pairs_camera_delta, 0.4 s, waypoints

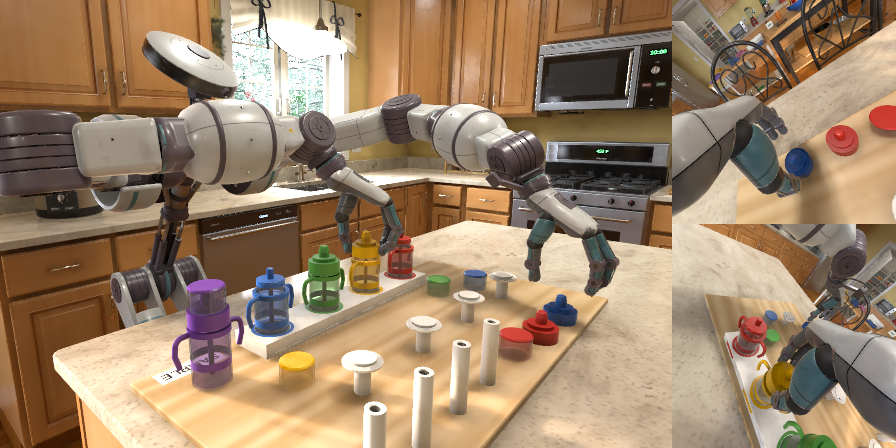R 64 44 942, 1 98 20, 100 0 -4, 49, tips 21 20 153, 34 89 154, 8 90 154. L 427 102 846, 0 98 21, -74 -14 66, 80, tips 21 -8 153, 33 -108 154, 9 -109 154. Base. Camera 373, 0 -98 -21

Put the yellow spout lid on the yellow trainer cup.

R: position x=+0 y=+8 z=+0 rotation rx=+0.0 ry=+42.3 rz=+9.3 grip=-14 thumb thumb_x=+4 thumb_y=+37 thumb_z=-9 index index_x=-2 index_y=-18 index_z=-4 middle middle_x=+0 middle_y=-19 middle_z=-6 | L: position x=+1 y=+0 z=+0 thumb thumb_x=+0 thumb_y=+0 thumb_z=+0 index index_x=+0 index_y=+0 index_z=+0 middle middle_x=+0 middle_y=-1 middle_z=+0 | base forward=+0 left=+0 turn_left=+0.0
